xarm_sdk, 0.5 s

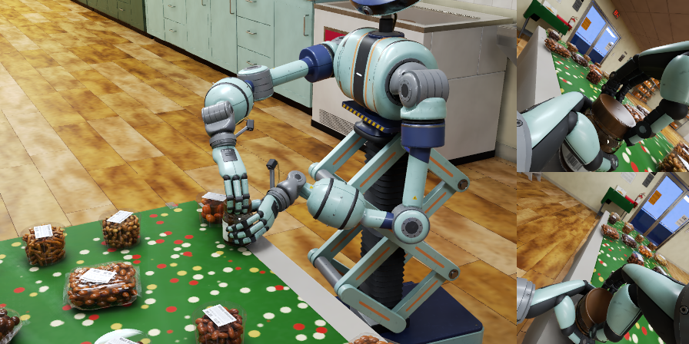R 550 235 105, -1 0 -100, 3 100 0, 61, tips 14 12 124, 22 88 125, 4 87 125, -12 81 122. L 570 239 48, 95 -8 -30, -9 -100 -1, 52, tips 16 -10 124, 21 -75 125, 5 -77 125, -13 -82 121. Camera 963 1655 770, -29 -88 -37, -95 31 0
right.set_servo_cartesian([549.9, 235.1, 104.7, -179.8, -0.5, 178.5])
right.set_gripper_position(539)
right.move_thumb(13.7, 11.6, 124.4)
right.move_index(21.8, 88.0, 125.5)
right.move_middle(4.1, 87.0, 125.2)
right.move_ring(-12.3, 80.5, 121.6)
left.set_servo_cartesian([570.4, 238.6, 48.3, -177.3, -72.3, -8.0])
left.set_gripper_position(457)
left.move_thumb(15.6, -9.6, 123.6)
left.move_index(21.1, -75.3, 124.5)
left.move_middle(4.8, -77.1, 125.2)
left.move_ring(-12.6, -81.6, 121.3)

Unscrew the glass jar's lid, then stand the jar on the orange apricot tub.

right.set_servo_cartesian([547.9, 235.9, 105.2, -179.9, -0.6, 184.7])
right.set_gripper_position(580)
right.move_thumb(13.8, 8.5, 124.4)
right.move_index(21.6, 91.3, 125.5)
right.move_middle(3.4, 90.2, 125.5)
right.move_ring(-12.3, 83.4, 121.6)
left.set_servo_cartesian([569.9, 237.9, 47.9, -177.2, -72.4, -8.0])
left.set_gripper_position(327)
left.move_thumb(16.1, -49.3, 115.7)
left.move_index(20.1, -48.8, 117.1)
left.move_middle(5.1, -59.1, 119.2)
left.move_ring(-12.4, -74.9, 120.7)
